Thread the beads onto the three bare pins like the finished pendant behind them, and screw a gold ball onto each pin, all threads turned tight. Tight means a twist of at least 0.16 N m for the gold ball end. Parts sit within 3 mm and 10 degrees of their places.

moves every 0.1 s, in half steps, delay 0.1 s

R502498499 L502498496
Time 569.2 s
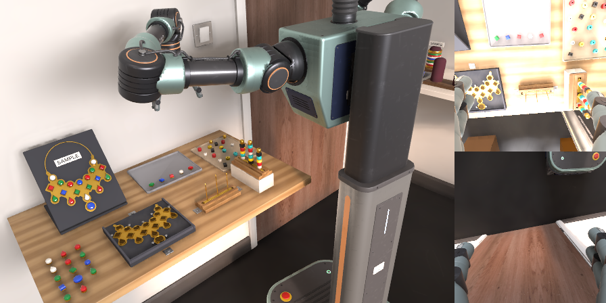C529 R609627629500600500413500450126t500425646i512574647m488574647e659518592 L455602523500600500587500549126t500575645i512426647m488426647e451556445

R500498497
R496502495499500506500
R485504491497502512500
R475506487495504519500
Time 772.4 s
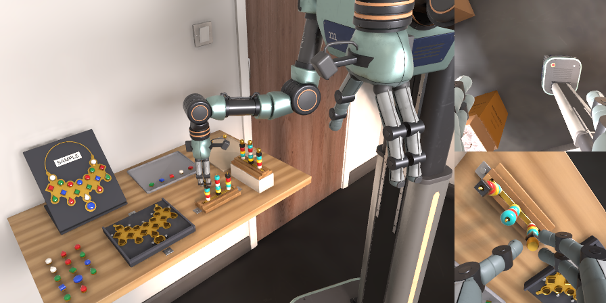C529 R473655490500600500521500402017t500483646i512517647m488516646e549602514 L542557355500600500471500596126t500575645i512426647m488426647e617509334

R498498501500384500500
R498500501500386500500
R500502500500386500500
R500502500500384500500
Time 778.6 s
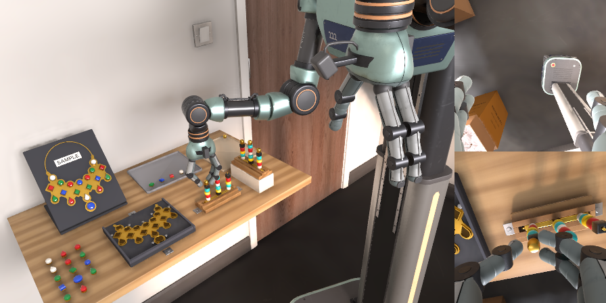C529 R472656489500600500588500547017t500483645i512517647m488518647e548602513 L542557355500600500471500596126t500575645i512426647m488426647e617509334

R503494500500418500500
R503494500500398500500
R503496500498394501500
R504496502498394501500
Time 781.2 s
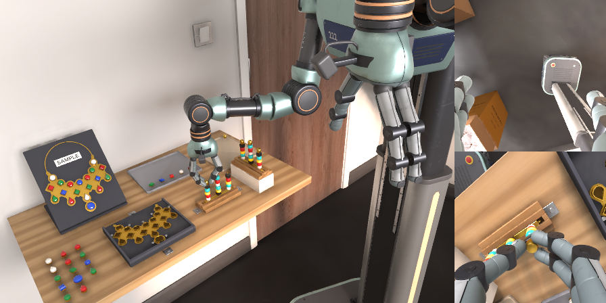C529 R474656490500600500400500491006t500487646i512509647m488511647e549602513 L542557355500600500471500596126t500575645i512426647m488426647e617509334

Rt500511496i500494497m500492497
R501498502500506500500t500509496
R500498500500544500500
R502498499500584500500
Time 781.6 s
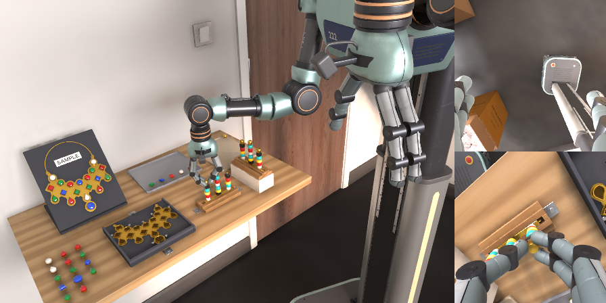C529 R474656490500600500400500493004t500489645i512509646m488511647e549602513 L542557355500600500471500596126t500575645i512426647m488426647e617509334

R502500499500604500500
R500500500500608500500
R500500500500608500500
R500500500500608500500
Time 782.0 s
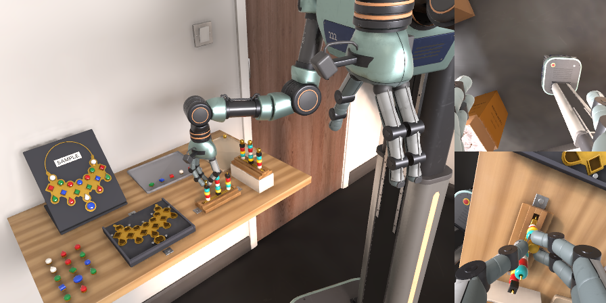C529 R473656489501600500418500557003t500490645i512509646m488511647e549602513 L542557355500600500471500596126t500575645i512426647m488426647e617509334

R500500500500608500500
R498500501500608500500
R498500501500606500500
R498500504501608502500
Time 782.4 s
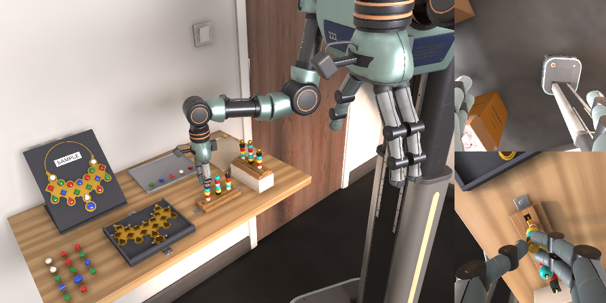C529 R473656489501600500481500598003t500490645i512509646m488511647e548602512 L542557355500600500471500596126t500575645i512426647m488426647e617509334

R498498504501608502500
R500498503500606500500
R500500503498608501500
R499500506498602501500
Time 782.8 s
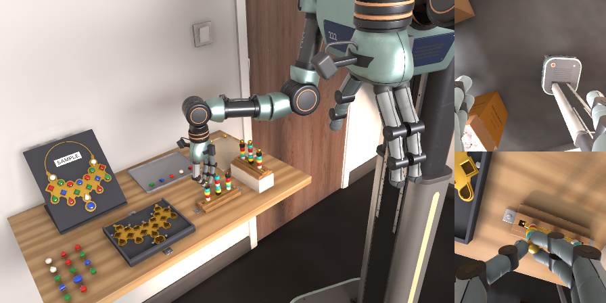C529 R472656489500600500555500583003t500490645i512509646m488511647e548602512 L542557355500600500471500596126t500575645i512426647m488426647e617509334

R501498504500566500500
R501498504500524500500t500508497
R501500502500506500500m500492497
R501498502500498500500t500509497i500494498m500491497
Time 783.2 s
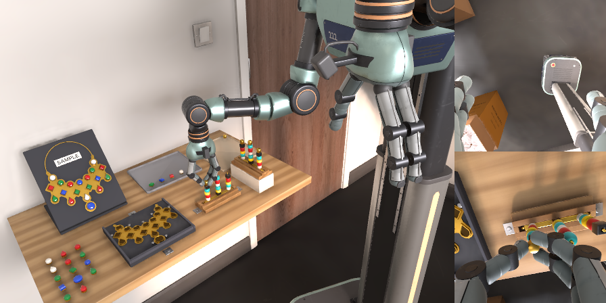C529 R472656489500600500588500547003t500490645i512508646m488511647e548602513 L542557355500600500471500596126t500575645i512426647m488426647e617509334

Rt500509496
hold
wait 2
Rt500506498i500496499m500494498
Rt500501500i500499500m500499500
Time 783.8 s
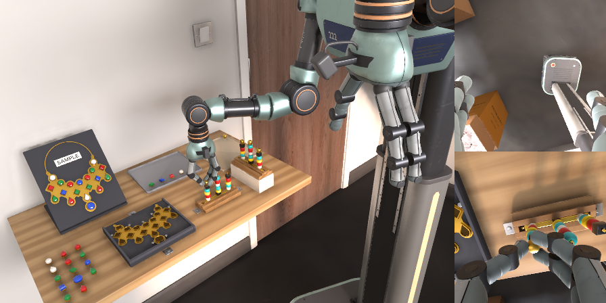C529 R472656489500600500588500548003t500490645i512509646m488510647e548602513 L542557355500600500471500596126t500575645i512426647m488426647e617509334

R501496502t500499500i500501500m500501500
R502492503t500498500i500502500m500502500
R501476504500492500500t500497499i500504499m500503499
R501460512500478500500t500495500i500506500m500505500
R501464540498446501500t500495500m500504500
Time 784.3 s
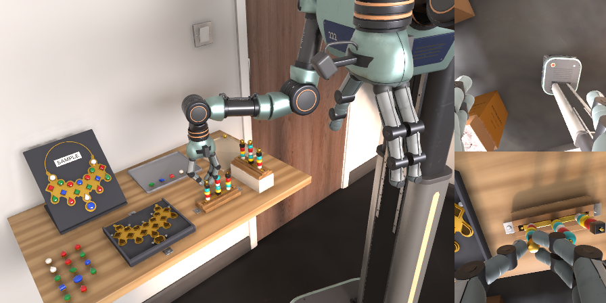C529 R472654489500600500587500550008t500487645i512511646m488513647e548602513 L542557355500600500471500596126t500575645i512426647m488426647e617509334

R501482570500416500500m500503500
R502500590500398500500i500502500
R501512596499394498500
R501520596499392498500
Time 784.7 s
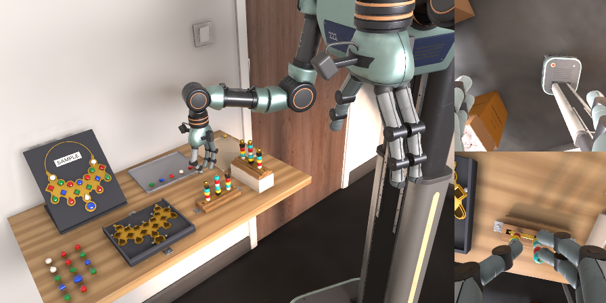C529 R472650501500600500549500587016t500483645i512516646m488517647e547603524 L542557355500600500471500596126t500575645i512426647m488426647e617509334

R501520593500394500500
R502518590500394500500
R502516590500394500500
R501518593500394500500
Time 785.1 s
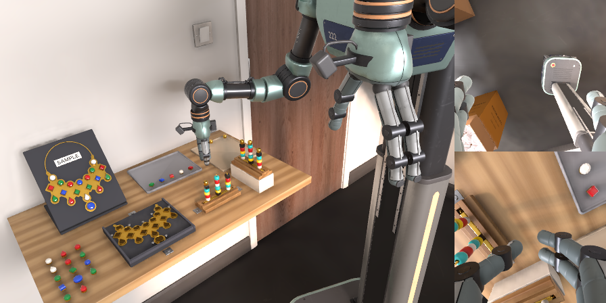C529 R472654523501600500464500593017t500483645i512516646m488517647e548599549 L542557356500600500471500596126t500575645i512426647m488426647e617510334

R501518593498394501500
R502520594498392501500
R501518593500394500500
R501518593500394500500
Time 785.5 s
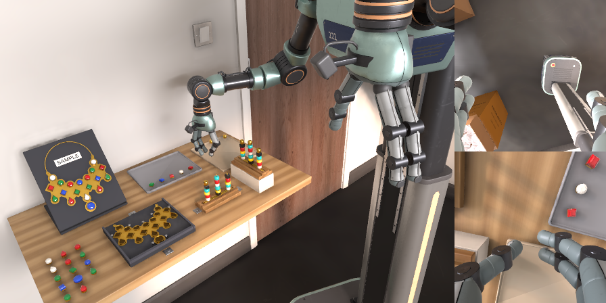C529 R472658540500600500414500550017t500483645i512516646m488517647e548593562 L542557356500600500471500596126t500575645i512426647m488426647e617510334

R502518590500394500500
R502518590500396500500
R502516587500398500500
R502516587500398500500
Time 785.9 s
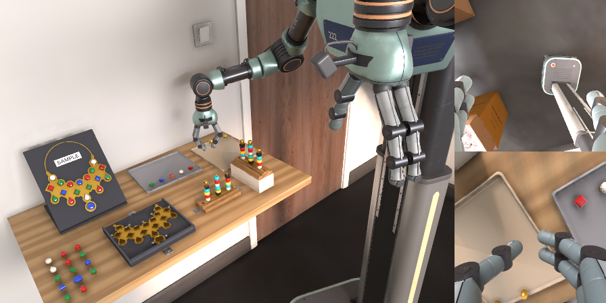C529 R472662559501600500403501477017t500483645i512516646m488517647e548586573 L542557356500600500471500596126t500575645i512426647m488426647e617509334

R502516584500400500500
R501516580500406500500
R500514578501408502500
R500514576500412503500
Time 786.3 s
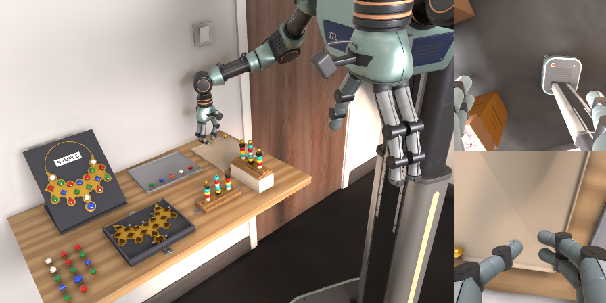C529 R472666577501600500442501419017t500483645i512516646m488517647e546580579 L542556356500600500471500596126t500575645i512426647m488426647e617509334

R502514572500416500500
R503510559500430500500
R503506536500456500500
R502502516501478502500
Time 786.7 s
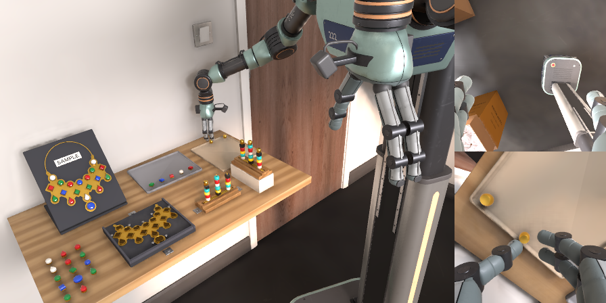C529 R472669592500600500496500400017t500483645i512516646m488517647e543578581 L542556356500600500471500596126t500575645i512426647m488426647e617509334

hold
R503498500
hold
hold
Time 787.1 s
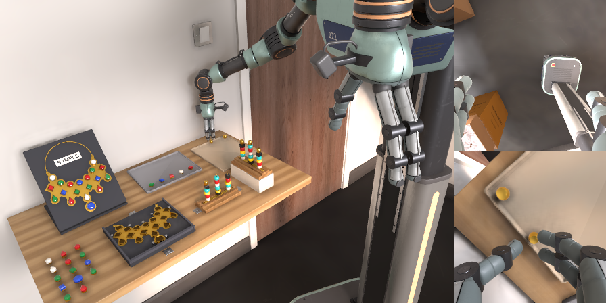C529 R472670594500600500506500400017t500483645i512516646m488517647e543577581 L542556356500600500471500596126t500575645i512426647m488426647e617509334

hold
hold
R500498497
hold
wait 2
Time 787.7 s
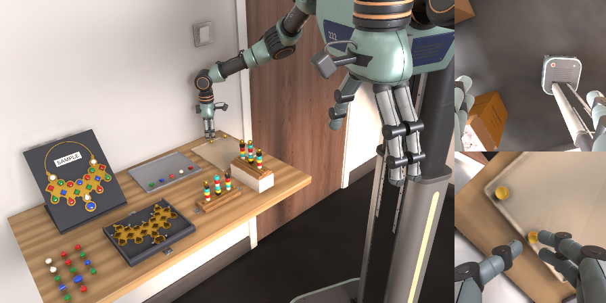C529 R471670594500600500506500400017t500483645i512516646m488517647e543577581 L542556356500600500471500596126t500575645i512426647m488426647e617509334

R502508499
R503518498
R503520498
R502514499
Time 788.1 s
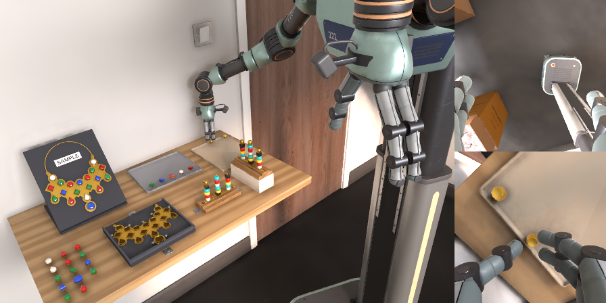C529 R472673593500600500506500400017t500483645i512516646m488517647e542579579 L542556356500600500471500596126t500575645i512426647m488426647e617509334

R501506494
R503500490
R505498486
R505498486
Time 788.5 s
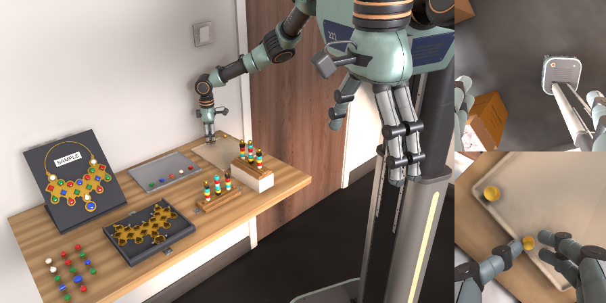C529 R471674592500600500506500400017t500482645i512516646m488517647e542580578 L542556356500600500471500596126t500575645i512426647m488426647e617509334

R502498486
R503498488
R503498490
R502496496
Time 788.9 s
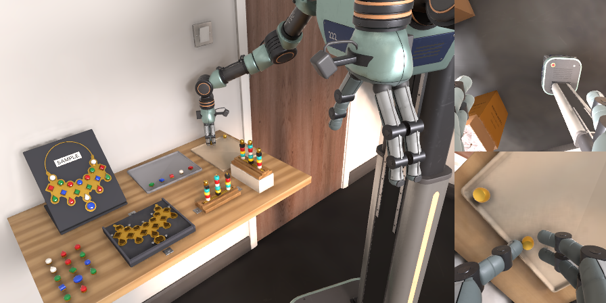C529 R472674589500600500506500400017t500482645i512516646m488517647e543581578 L542556356500600500471500596126t500575645i512426647m488426647e617509334

R501488502500502500500
R502480503500508500500
R502482503500518500500
R501490502500526500500
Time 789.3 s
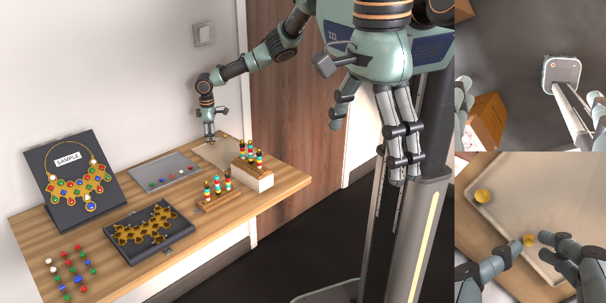C529 R472671589500600501502501400017t500482645i512516646m488517647e544580579 L542557356500600500471500596126t500575645i512426647m488426647e617509334

R503494500500532500500
R503494500500532500500
R501496502500532500500
R501496502500532500500
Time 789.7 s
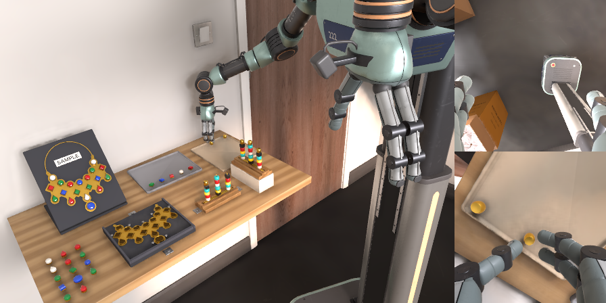C529 R472670589500600501480501402017t500482645i512516646m488517647e544579580 L542557356500600500471500596126t500575645i512426647m488426647e617509334

R504496502498534501500
R504496502498532501500
R504496502500524500500
R501496502500516500500
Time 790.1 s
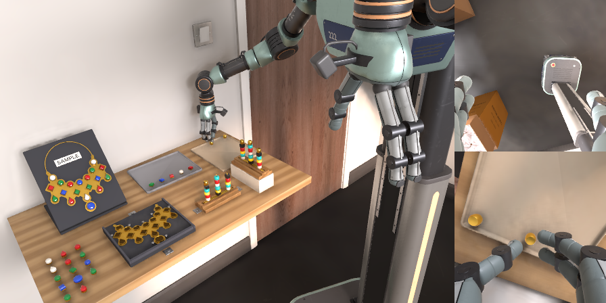C529 R472670589500600500457500410017t500482645i512516646m488517647e544578581 L542556356500600500471500596126t500575645i512426647m488426647e617509334

R501498502500508500500
hold
R502498499
R502498499500500500500
hold
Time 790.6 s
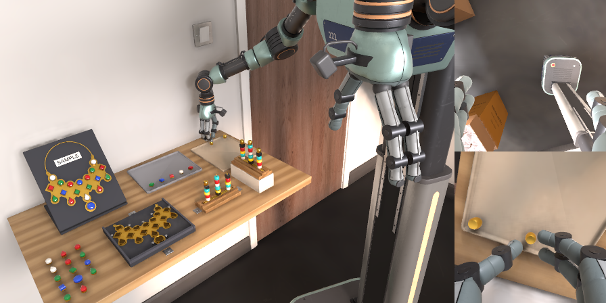C529 R472670589500600500453500412017t500482645i512516646m488517647e544578581 L542556356500600500471500596126t500575645i512426647m488426647e617509334

R504506502
R504514505
R502520503
R501520502
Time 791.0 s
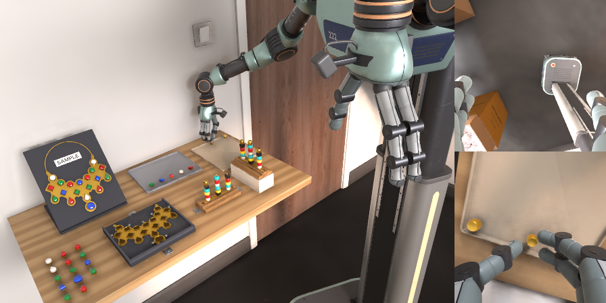C529 R472672590500600500453500412017t500482645i512516646m488517647e544579580 L542556356500600500471500596126t500575645i512426647m488426647e617509334

R502516499
R503508500
R503504500
hold
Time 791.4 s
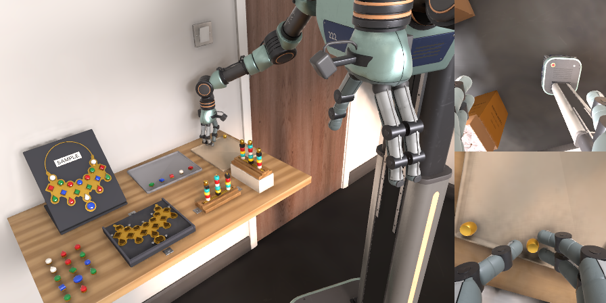C529 R472675590500600500453500412017t500482645i512516646m488517647e543581577 L542557356500600500471500596126t500575645i512426647m488426647e617509334

R500498500
hold
Rt500504500i500497500m500496500
Rt500505500i500496500m500495500
Rt500505500i500496500m500495500
Rt500505500i500496500m500494500
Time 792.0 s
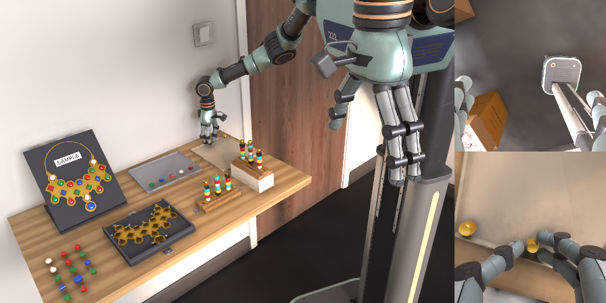C529 R472675590500600500453500412012t500485645i512514646m488514647e542581577 L542556356500600500471500596126t500575645i512426647m488426647e617509334

Rt500505500i500496500m500495500
Rt500500499i500498500m500497500
Rt500503498i500498499m500498498
Rt500506497i500497498m500496497
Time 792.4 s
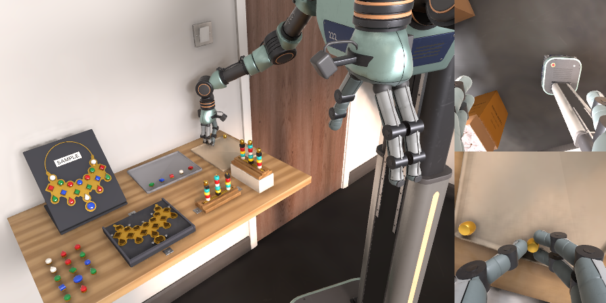C529 R472675590500600500453500412006t500488646i512512647m488511647e542581577 L542556356500600500471500596126t500575645i512426647m488426647e617509334

R503496500m500497498
R502476499500494500500i500497499m500496499
R501456492500484500500
R501444462500462500500
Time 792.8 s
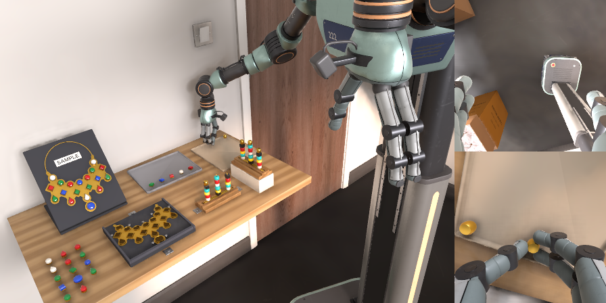C529 R472673590500600500454500411005t500489645i512511646m488511646e543580578 L542557356500600500471500596126t500575645i512426647m488426647e617509334

R496446427500440500500
R495456402500428500500
R495470390500426500500
R494478385500426500500
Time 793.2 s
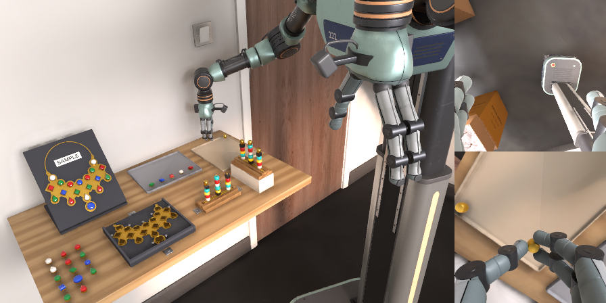C529 R471663577500600501491501400005t500489645i512511646m488511647e547578581 L542556356500600500471500596126t500575645i512426647m488426647e617509334

R497480388499426498500
R503478386499424498500
R510476389500426500500
R520474388498426501500
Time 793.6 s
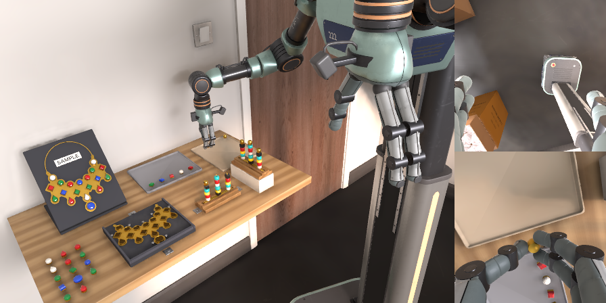C529 R471658553500600500544500410005t500489645i512511646m488511647e547588571 L542557356501600500471500596126t500575645i512426647m488426647e617509334

R528474392499426498500
R538474392499424498500
R545476394500424500500
R549484396500424500500
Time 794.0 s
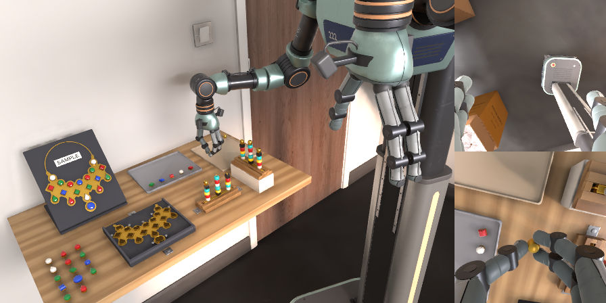C529 R476653529500600500584500446005t500489645i512511646m488511647e551597556 L542557356500600500471500596126t500575645i512426647m488426647e617509334

R547494400500428500500
R542502411499434498500
R534508430499448498500
R521508458500468500500
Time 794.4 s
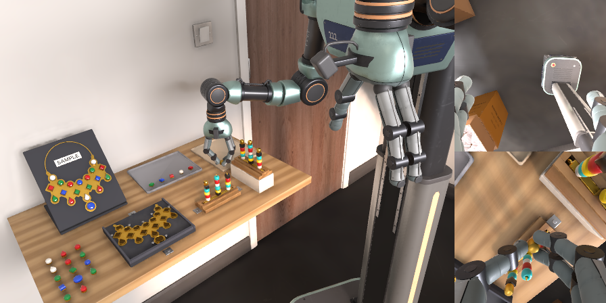C529 R486651508500600500600500495005t500489645i512511646m488511647e560604533 L542557355500600500471500596126t500575645i512426647m488426647e617509334

R511506481500484500500
hold
hold
hold
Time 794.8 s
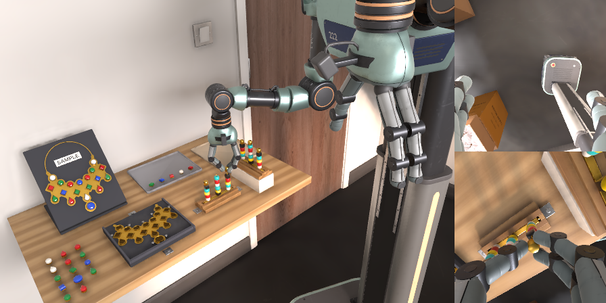C529 R488653502500600500599500511005t500489645i512511646m488511647e564604525 L542557355500600500471500596126t500575645i512426647m488426647e617509334

hold
hold
hold
hold
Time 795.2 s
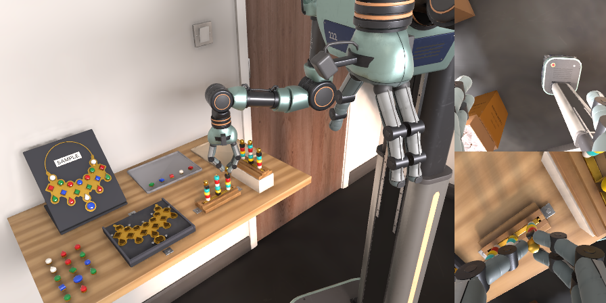C529 R488653502500600500599500511005t500489645i512511646m488511647e564604525 L542557355500600500471500596126t500575645i512426647m488426647e617509334

R501498504
Rt500504499i500496499m500495498
hold
hold
R501504502
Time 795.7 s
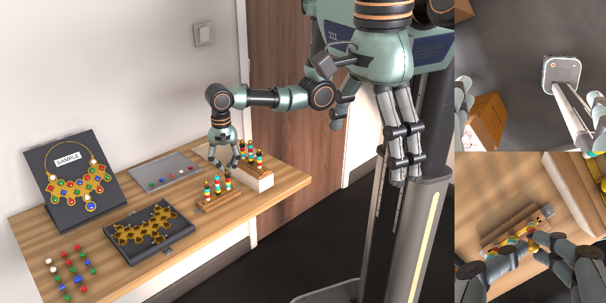C529 R488653502500600500599500511005t500489645i512511646m488510647e564604526 L542557355500600500471500596126t500575645i512426647m488426647e617509334

R501508502
R502510503
R502508503
R502508503
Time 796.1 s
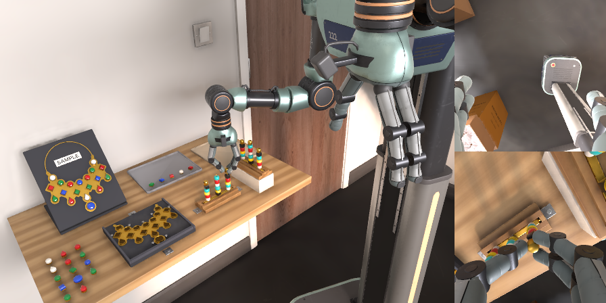C529 R488654502500600500599500511005t500489645i512511646m488510647e564604526 L542557355500600500471500596126t500575645i512426647m488426647e617509334

R501506502
R501504502
hold
hold
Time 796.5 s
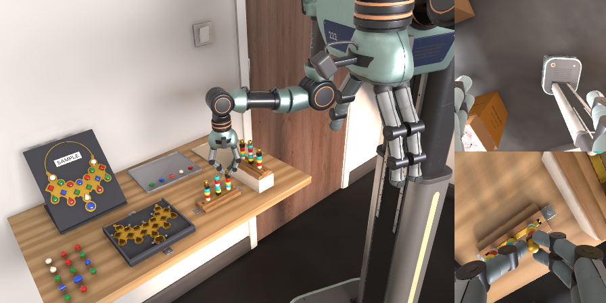C529 R489656502500600500599500511005t500489645i512511646m488510647e564604526 L542557355500600500471500596126t500575645i512426647m488426647e617509334

R500500503498546501500
R501500504498592501500
R502500506500612500500
R502500506500616500500
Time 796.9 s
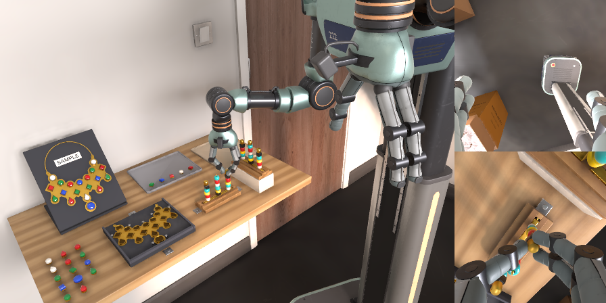C529 R488656503500600500595500469004t500489645i512511646m488510647e564604526 L542557355500600500471500596126t500575645i512426647m488426647e617509334

R502500506500618500500
R504500505500618500500
R505500504500616500500
R504500502500616500500
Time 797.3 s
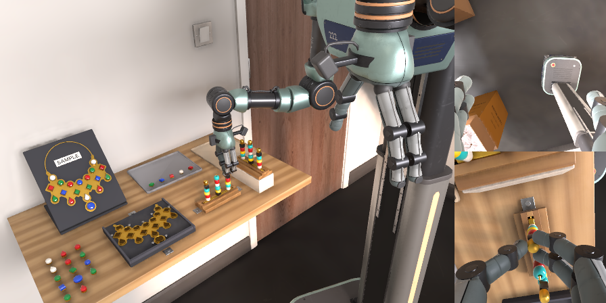C529 R489656503500600500540500408004t500489645i512511646m488510647e565604527 L542557355500600500471500596126t500575645i512426647m488426647e617509334

R504500502500616500500
R504500502500616500500
R504500502500616500500
R504500502500616500500
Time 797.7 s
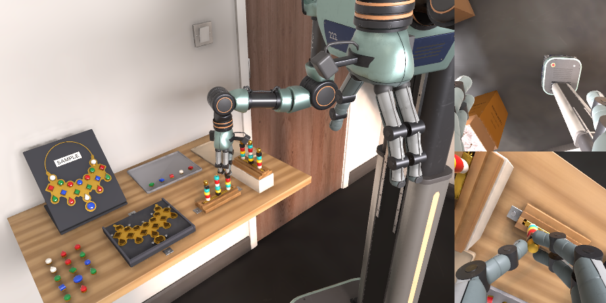C529 R490656503500600500458500409004t500489645i512511646m488510646e565604526 L542557355500600500471500596126t500575645i512426647m488426647e617509334

R504500499500616500500
R504500499500616500500
R503500500500618500500
R502500499498616501500
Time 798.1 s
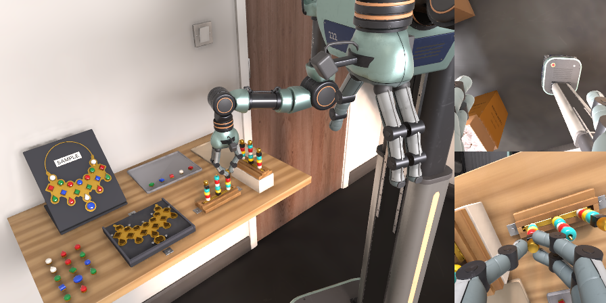C529 R490656503500600501404500471004t500489645i512511646m488510647e566604526 L542557355500600500471500596126t500575645i512426647m488426647e617509334

R502500499498616501500
R502500499500616500500
R500500500500616500500
R500500500500618500500
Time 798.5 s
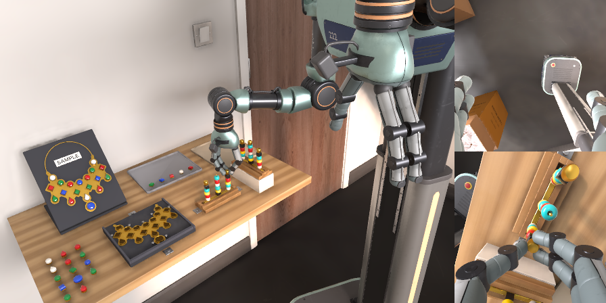C529 R490656502500600500415500552004t500489645i512511646m488510646e566604525 L542557355500600500471500596126t500575645i512426647m488426647e617509334

R498500501500614500500
R498500501500616500500
R498500501500616500500
R498500501500618500500
